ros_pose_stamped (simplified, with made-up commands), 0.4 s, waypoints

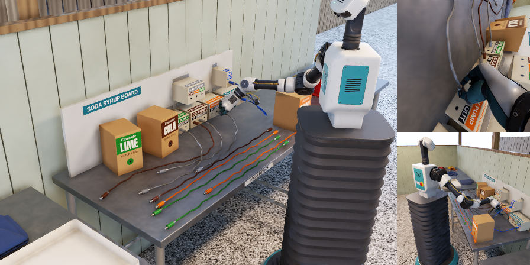R 476 -588 60, 44 -51 -74, 55 80 -22, 3, tips 14 34 124, 17 59 126, 7 45 63, -10 43 56, -22 42 51. Base. Camera 434 1684 1053, 7 -89 -44, -100 -8 1
pose: {position: {x: 0.4762, y: -0.5881, z: 0.0602}, orientation: {x: 0.240, y: 0.902, z: -0.203, w: 0.296}}
gripper: {position: 0.0033}
thumb: {thumb_x: 0.0138, thumb_y: 0.0338, thumb_z: 0.1243}
index: {index_x: 0.0170, index_y: 0.0590, index_z: 0.1261}
middle: {middle_x: 0.0067, middle_y: 0.0452, middle_z: 0.0626}
ring: {ring_x: -0.0100, ring_y: 0.0432, ring_z: 0.0556}
little: {little_x: -0.0218, little_y: 0.0419, little_z: 0.0506}
base: {forward: 0.0000, left: 0.0000, turn_left: 0.000}

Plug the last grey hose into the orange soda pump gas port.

pose: {position: {x: 0.4803, y: -0.5914, z: 0.0600}, orientation: {x: 0.240, y: 0.902, z: -0.204, w: 0.296}}
gripper: {position: 0.0000}
thumb: {thumb_x: 0.0168, thumb_y: 0.0478, thumb_z: 0.1203}
index: {index_x: 0.0186, index_y: 0.0437, index_z: 0.1208}
middle: {middle_x: 0.0067, middle_y: 0.0450, middle_z: 0.0619}
ring: {ring_x: -0.0101, ring_y: 0.0435, ring_z: 0.0555}
little: {little_x: -0.0215, little_y: 0.0419, little_z: 0.0505}
base: {forward: 0.0000, left: -0.0001, turn_left: 0.000}
